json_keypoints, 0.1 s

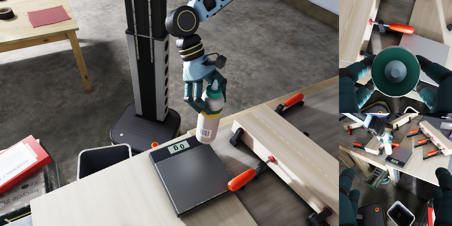R 427 -64 1367, 18 81 -56, 97 -25 -5, 112, tips 19 -66 131, 19 66 131, -19 66 131, -19 -66 131. L 470 446 1067, 23 49 -84, 90 -43 -1, 46, tips 19 32 131, 19 -31 131, -19 -30 131, -19 30 131. Camera 926 486 1511, -64 -22 -74, -34 94 2
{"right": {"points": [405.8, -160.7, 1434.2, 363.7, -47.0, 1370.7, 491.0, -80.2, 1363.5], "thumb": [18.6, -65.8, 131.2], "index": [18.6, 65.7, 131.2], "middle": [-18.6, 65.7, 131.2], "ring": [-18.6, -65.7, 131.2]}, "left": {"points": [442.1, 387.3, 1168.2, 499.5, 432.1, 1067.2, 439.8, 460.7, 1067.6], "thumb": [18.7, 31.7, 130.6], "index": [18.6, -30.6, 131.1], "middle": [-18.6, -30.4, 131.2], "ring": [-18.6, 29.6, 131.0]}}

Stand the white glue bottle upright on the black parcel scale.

{"right": {"points": [405.0, -161.3, 1434.2, 363.0, -47.5, 1370.7, 490.3, -80.7, 1363.7]}, "left": {"points": [493.5, 394.0, 1168.0, 552.1, 433.8, 1067.7, 509.6, 462.8, 1067.6], "thumb": [18.6, 13.3, 126.1], "index": [18.6, -1.6, 121.4], "middle": [-18.6, -1.3, 121.4], "ring": [-18.6, 1.0, 121.2]}}
